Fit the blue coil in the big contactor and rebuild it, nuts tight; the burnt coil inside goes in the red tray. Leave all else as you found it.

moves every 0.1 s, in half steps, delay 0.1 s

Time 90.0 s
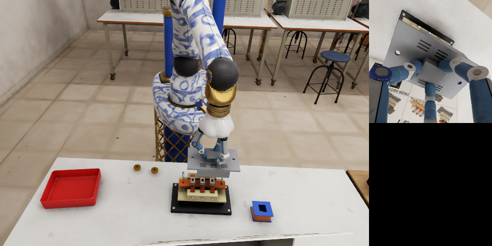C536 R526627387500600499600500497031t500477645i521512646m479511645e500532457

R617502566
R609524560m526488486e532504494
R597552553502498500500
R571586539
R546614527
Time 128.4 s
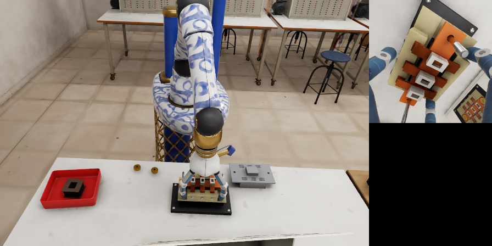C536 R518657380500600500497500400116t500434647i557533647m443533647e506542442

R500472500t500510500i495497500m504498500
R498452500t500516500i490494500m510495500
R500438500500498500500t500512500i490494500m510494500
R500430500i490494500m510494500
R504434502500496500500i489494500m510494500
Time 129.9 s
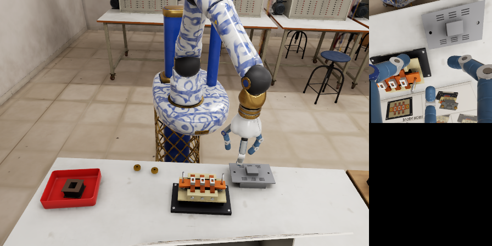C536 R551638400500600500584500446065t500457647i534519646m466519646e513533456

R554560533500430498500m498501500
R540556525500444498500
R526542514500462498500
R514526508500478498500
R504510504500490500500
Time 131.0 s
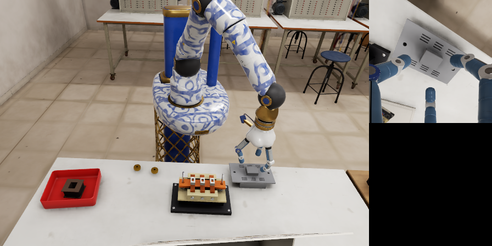C536 R563653407500600500600500499067t500459647i536521647m464521647e518538449

R500514500t500505500m504498500
R500524500t500504499i495497499m505497499
R500530500t500501500i499499500m501500500
R500530500m501500500
R500526502t500503500i497498500m503499500
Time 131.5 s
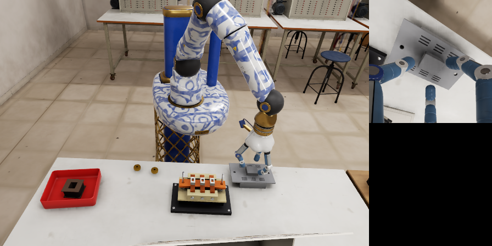C536 R563659406500600500600500499055t500465646i530517647m469518646e519540446

R500520502t500505500i496498500m504497500
R498514500i495498500
R500512500t500504500i496498500m504497500
R500510500t500504500i496497500m504498500
Rt500504500i496497500m504498500
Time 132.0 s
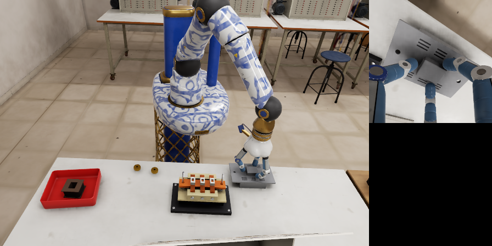C536 R563664406500600500600500499042t500471646i525514647m475514646e521543443

Rt500504500i496497500m504498500
Rt500504500i495498500m504498500
Rt500504500i499500500m500500501
Rt500504498i493496497m506496497
R500496500t500512495i482490491m517490492
R500488500t500519491i474485485m526485485
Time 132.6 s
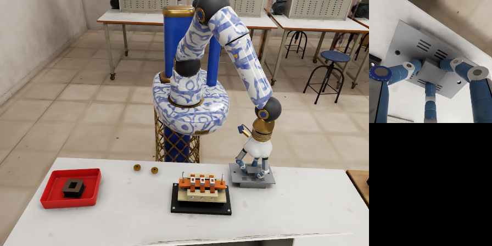C536 R563664406500600500600500499033t500476646i521512646m478512646e520543443

R500472500t500520491i474485484m527486485
R500450500
R500436500
R500442500
R500460500i474487485
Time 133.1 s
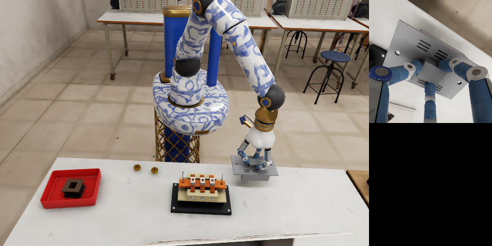C536 R563652407500600500600500499031t500477646i521511646m479511646e518538448

R500480498
hold
hold
R496482498
R488460494
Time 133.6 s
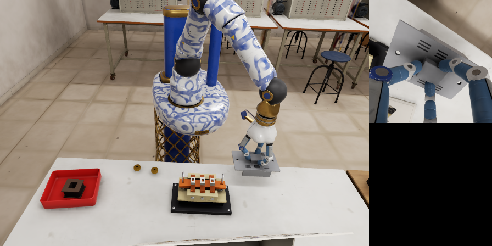C536 R563648406500600500600500499031t500477646i521511646m479511646e517536451

R476432488
R460412479500502500500
R433416465
R409436451
R393462440t500518491m526488485
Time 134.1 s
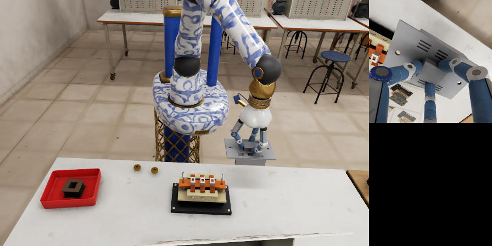C536 R551629400500600499600500498031t500477646i521511646m479511646e510531459

R385484438e454506489
R385494440500502500500e454510479
R393502444e462512477
R421522459
R450544475
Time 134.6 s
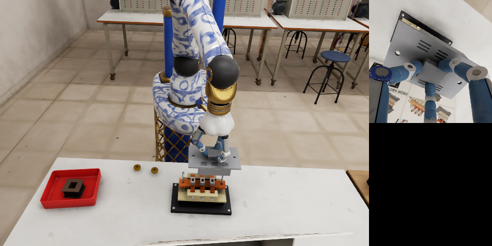C536 R521627385501600500600499497031t500478645i521511646m479512646e499532457

R476550488
R494542496
R502524500
hold
hold
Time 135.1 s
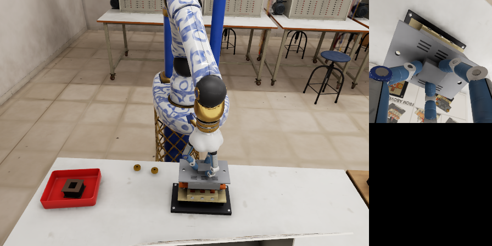C536 R517637383500600500600500497031t500478645i521511646m479512646e496536451

hold
R500506502
R500514502i473488485m527488485
R500514500
R500512500
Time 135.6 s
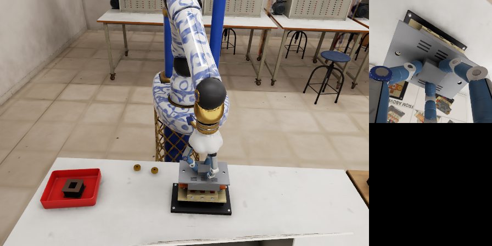C536 R517639383500600500600500497031t500478645i521512646m479512646e496536451

R500506500
hold
hold
R500508500
R500518500
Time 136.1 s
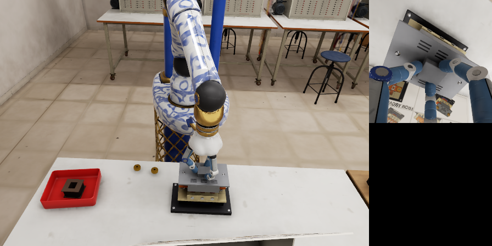C536 R517640383500600500600500497031t500478645i521512646m479512646e496536450

R500522500
R500518502t500513494i479490489m521491489
R500510502t500504498i492496497m508497497
Rt500499500i501500500m499500500
Rt500499500i501501500m499500500
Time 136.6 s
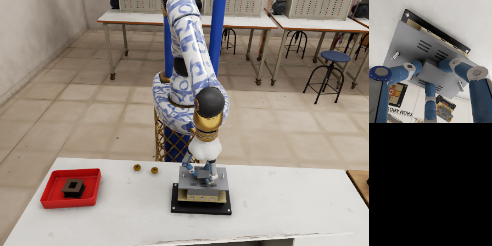C536 R517645383500600499600500497033t500477645i521512646m478512646e496538448

Rt500499500i501501500m499501500
Rt500498500i501501500m499501500
R500500500t500494500i505504500m496503500
Rt500490501i508505500m492506500
Rm494505500
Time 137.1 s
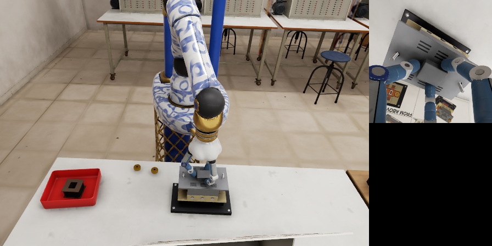C536 R517645383500600500600500497042t500472646i525514646m474514646e496538448

R500494500m496502500
R500478500
R498460500t500503500i497498500m503498500
R492442504t500504500i496498500m504498500
R478438512502498500500t500505500i496498500m504498500
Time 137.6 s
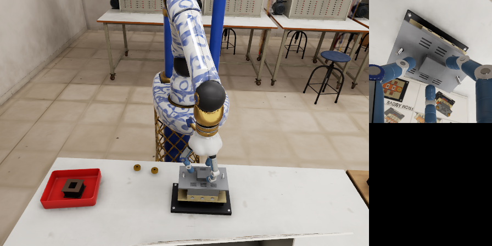C536 R517639383500600499600500497051t500467646i529517646m470517646e496536450

R450462527502496500500t500504500i496498500m504498500
R421494541500494500500t500500501i499500500m501500500
R401516555500494500500t500506498i492495497m508495497
R393530560500492500500t500502500i498499500m502499500
R393546560502492500500t500506498i493496498m507496498
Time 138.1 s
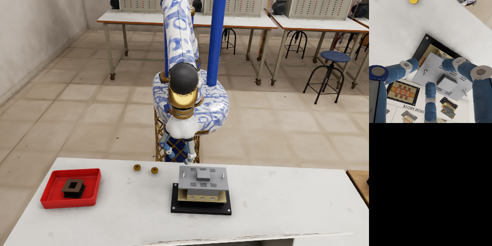C536 R495636395500600499600500503035t500474646i522513645m478513645e491529464

R397560559502492500500t500512496i486492494m514492494
R403572555500492500500t500498501i502501501m498501501
R407578551500492500500
R415576547500492502500
R423570543500494502500
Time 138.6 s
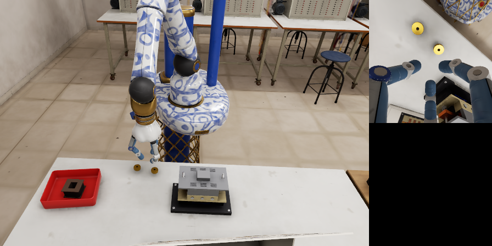C536 R471653408501600500600499510034t500474646i521512646m479512646e481532464

R444552533500496502500
R466532520
R486514510500498502500
hold
R500498500
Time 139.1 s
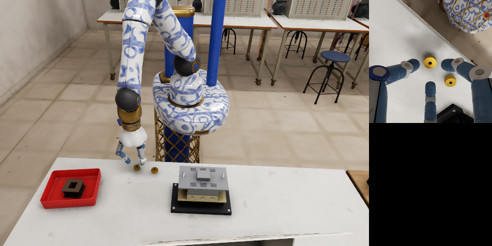C536 R460663415500600500599500513039t500473647i523514646m476514646e473536462

hold
hold
R500502500
R500512498
R500524498
R500530498
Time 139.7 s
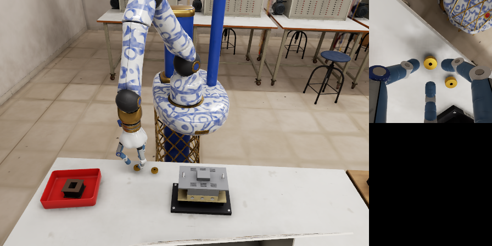C536 R460666414500600500599500513039t500473647i523514646m476514646e472537460

R502532500t500503500i498499500m502499500
R502526500t500505500i496498500m504498500
R500520500t500505500
Rt500505500i496498500m504498500
R500502500t500505500i496498500m504498500
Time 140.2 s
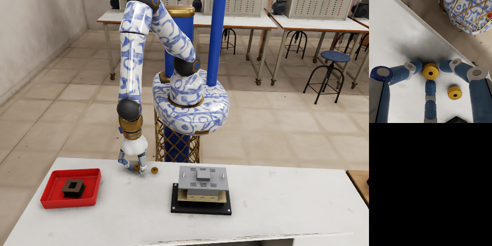C536 R460672414500600500599500513030t500477647i520512646m480512646e470541456

Rt500505500i496498500m504498500
Rt500505500i496498500m504498500
Rt500500499i501500500m504498500
R500498500t500504498i496497498m503498498
R500490500t500510495i488493494m510494494
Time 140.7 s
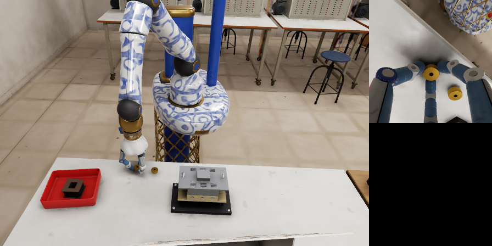C536 R460672414500600500599500513023t500481647i518510647m484510647e470541456

R500478500t500513495i484491492m513492493
R500454500
R500438500i486492493
R500442500t500512495i485491492m514491493
R500456500t500513494i483490491m516490491
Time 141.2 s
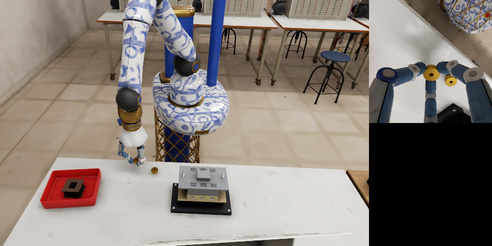C536 R460661414500600500599500513020t500483646i516510646m484510646e473536462

R498478500t500515492i482489489m518489489
Rt500513493i484490490m516491491
Rt500511495i487491493m513492493
hold
R502496498500498498500
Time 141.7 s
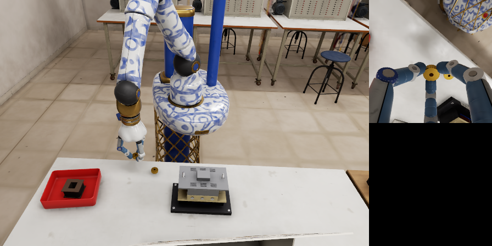C536 R460657414500600500599500513020t500483646i516510646m485510646e475533465

R512490490500488498500i486492493m512492493
R524482480500472500500
R549466465498446500500
R569452451498422500500
R579442441500408500500t500512494i485491492m513492493
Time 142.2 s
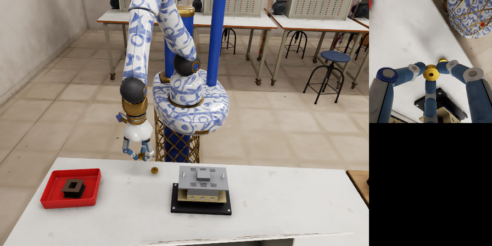C536 R468652408500600500591500542020t500483646i516510646m484509646e477533466

R585438435500400498500t500513493i483490490m515491491
R589438435500400498500t500515492i481489489m517490490
R587442435498402498500m518489489
R583460439498410498500
R575478443498422498500
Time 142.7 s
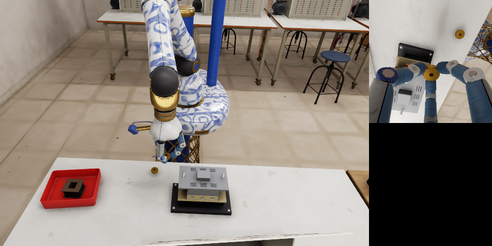C536 R491635391500600500521500598019t500484646i516510646m485509646e480533462

R557490457500442498500
R538496473500462500500e488522472
R518498486498482500500
Rt500510496i486492493m512492494
hold
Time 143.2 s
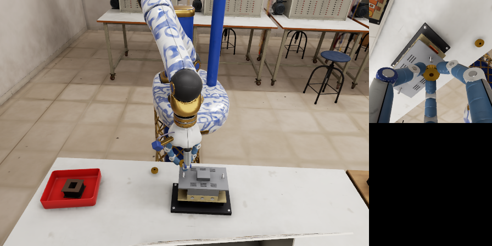C536 R502633382500600500481500598019t500484646i516510646m485509646e478539453

R500500502
R500502502t500511495m513493493
R500512502
R500522502
R500526500
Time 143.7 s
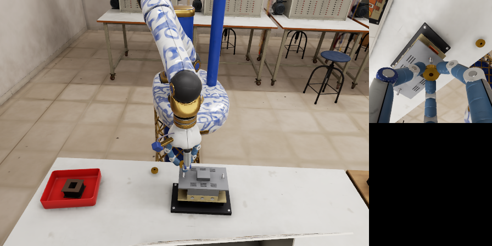C536 R502636383500600500482500598020t500483647i516510646m484509646e478539453

R500528500
R500524500
R500518500
hold
hold
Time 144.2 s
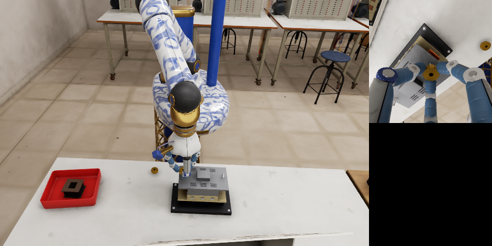C536 R502642383500600500482500598020t500483647i516510646m484509646e477541450

hold
hold
R500506500
R500510500i487492493m512493494
R500512500
R500512502500508500500
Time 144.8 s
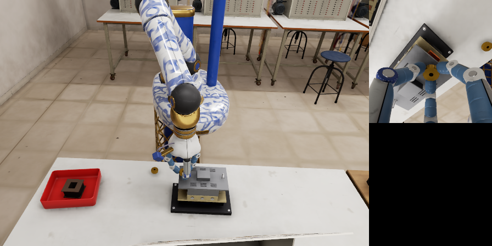C536 R502643383500600500482500598020t500483647i516510646m484509646e477542450

R498508500500548500500t500510495i488493494m511493494
R498502500502592500500i487493493
R500502500502616500500t500512494i485492492m513491492
R498504500502620502500t500513493i484491491m515490491
R498502500502620502500t500514493i483491490
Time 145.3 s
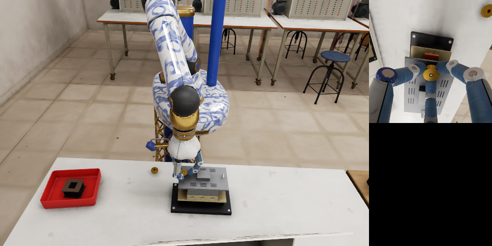C536 R502644383501600500548500588020t500483646i516509646m485510646e482540450

R498502500502620502500t500513494i483491491
R498502500500618502500
R500502500500620502500
R500502500500620500500
R498504500502620500500
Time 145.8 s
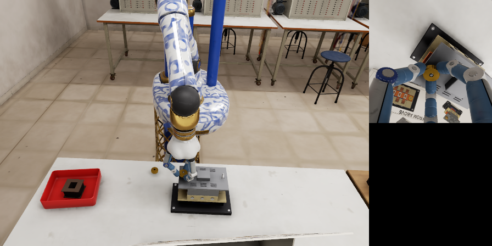C536 R502644383500600499600500495019t500483646i516509646m485510645e491537450

R498502500502620500500
R498502500502618502500
R498504500500618502500
R498504500500620502500
R498502500500620502500
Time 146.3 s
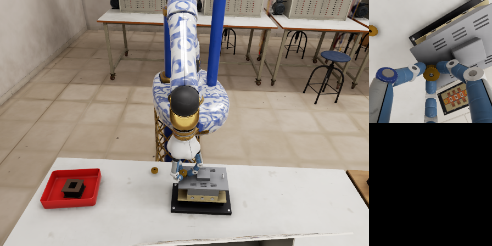C536 R502644383500600500540499408019t500483646i517509646m485510645e498536450

R498502500502618500500
R498504500500620500500
R498504500500620502500e520502498
R498502500502620502500i482493491m513489493
R498502498502620502500
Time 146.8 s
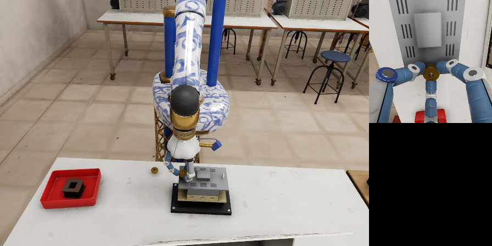C536 R502644383501600500435500424019t500483646i517509646m486509645e505536450

R498504498500620502500
R496504500500620502500
R496502500500620502500m515491491
R496504500500620502500
R496504500500620502500
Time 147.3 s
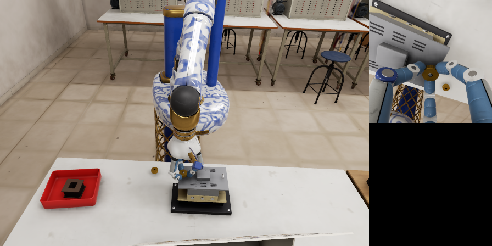C536 R503644383501600500403501526019t500482646i515509645m484508646e512536450

R496502500502618502500
R496502500502620502500
R496504500500620502500i485492492
R496502500500620502500
R496502500502612502500t500511495i489493495m513494494
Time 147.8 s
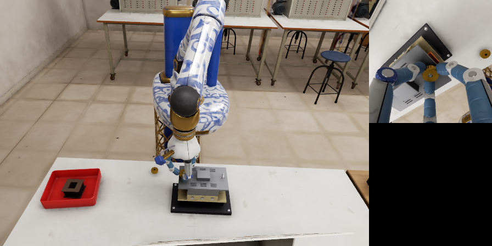C536 R503644383501600500480501598020t500483646i515510645m483508646e520538449

R496502500502570502500t500504498i496498498m505498498e536514493
R496502500500524502500t500499500i501500500m500499500
Rt500498500i501500500m499500500e516508496
R496502500500492500500t500498500i501501500m499500500
R498502498500450500500t500497500i502501500m499500499
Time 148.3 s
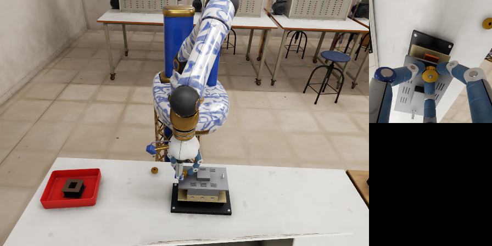C536 R502644383500600500521500598024t500481646i516510646m480510647e527541448

R498500500500406500500t500493500i505503500m497502499
R500500500500386498500t500493500i506503500m495505499
R500500500500382498500i506502501m495505500
R500498500500382498500m498503501
R500498500500382498500t500499500
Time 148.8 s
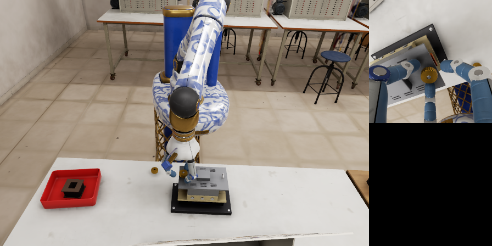C536 R502645383500600500435500576038t500473646i522513646m475514646e521539448

R500500500498382498500
R502500500498382498500m501499500
R500498502500382498500
R500498500500382498500
R500498500500382498500
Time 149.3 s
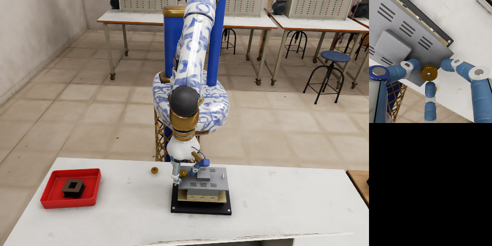C536 R502644383500600500403500476039t500473646i523513646m476514646e513537449

R500498500500382498500
R500500500500382498500
R500500500500384498500
R502500500500382498500
R502500500498382498500
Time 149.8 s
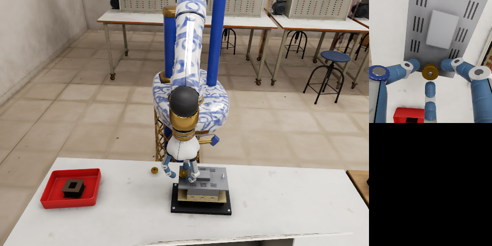C536 R502644383501600500479500402039t500473646i523513647m476514646e506536450

R500500500498384498500
R500498500500382500500
R500498500500382500500
R500500500500382498500
R500500502500382498500
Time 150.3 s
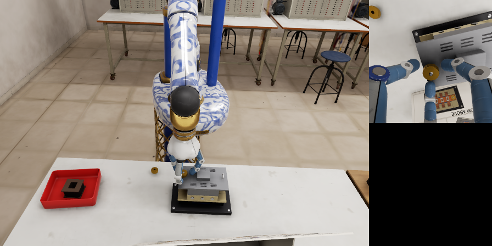C536 R502644383500600500579500438039t500473646i523513647m476514646e499536450

R500498500500382498500
R502498500498382498500
R500498500498384498500
R500500500500384500500
R500500500500382500500t500502500i498499500m502499500
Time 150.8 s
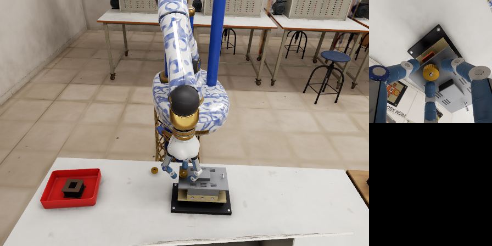C536 R502644383500600500590500544039t500473646i523513647m476514646e491537450

R500500500498382498500t500505500i496498500m504498500
R500498502498382498500m504498500
R500498502500384498500t500505500i496497500m504498500
R502500500500390498500t500504500i496497500m504498500
R500500498498432498500t500504500i496497500m504498500e470512500
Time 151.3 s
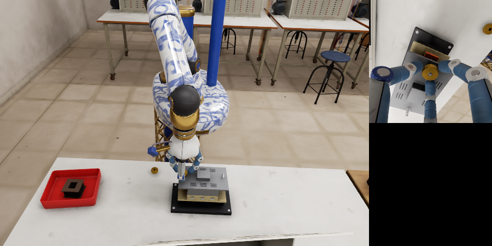C536 R502644383500600500491500600027t500479646i518510647m481511647e481540450

R500498500498476500500t500504500i496498500m504498500
Rt500505500i499500500m504498500
Rt500502499i496498498m504498498
R500500500500510500500t500507496i488493494m510494495
R500500500502550500500t500512494i482489490m516491491
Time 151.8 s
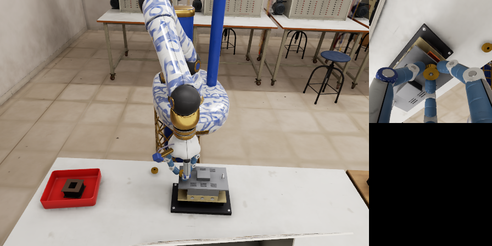C536 R502644383500600500482500598022t500482647i517510647m483510647e479541450

R500500500502594500500t500513493i482490489m517490490
R500500500500614502500i482491490
R500500500500618502500t500512494
R500498500502620500500
R500498500502618500500
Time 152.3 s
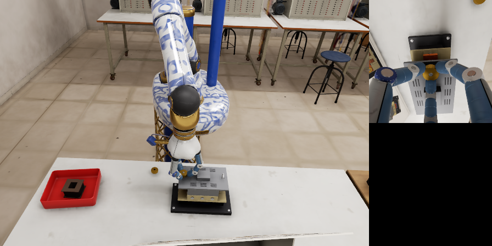C536 R502644383500600500567500575020t500483646i516508646m485509646e486538450

R500500500502618502500
R500500500500618502500
R500500500500620502500
R500498500502618502500
R498500500502616502500
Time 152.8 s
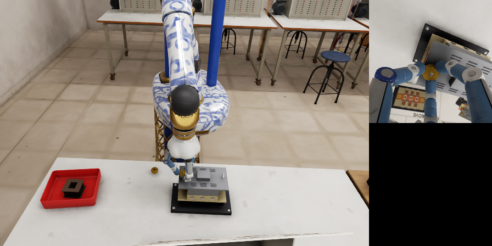C536 R502644383500600500596499472020t500483646i516508646m485509646e494536450

R498500500500618502500
R498498500500620500500
R498500500500618500500m515490491
R498500498502618502500
R498500498502618502500
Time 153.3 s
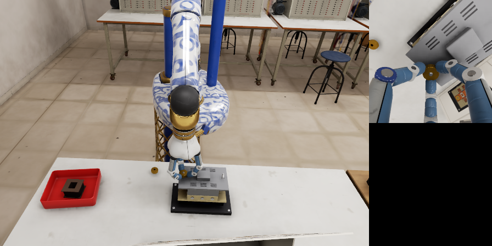C536 R502644383500600500506500400020t500483646i516508646m485509646e503536450

R498500500500618502500
R498500500500618502500
R498500500500618502500i481493490m514490492
R496500500500618502500
R496500500500618502500
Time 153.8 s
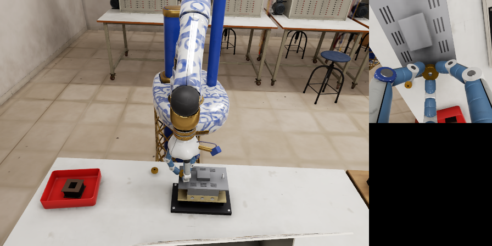C536 R502644383500600500419500441020t500482646i516508646m484508646e509536450

R496500500500618502500e518502498
R496500500500618502500
R496500500500618500500
R498498502500618500500i484492491m516493491
R498498502502618502500
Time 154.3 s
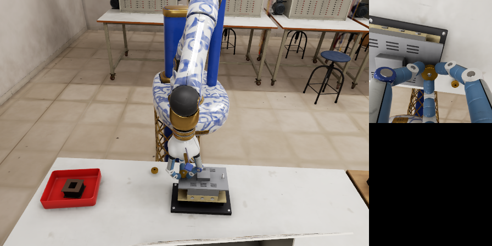C536 R502644383501600499417501556020t500482646i514509646m483507646e516537450

R498500500502618502500
R496500500500618502500
R496498500500618502500
R498498500502610502500t500510496i489493494m514494494
R498498500500568502500t500503499i496497498m505498498e532512496
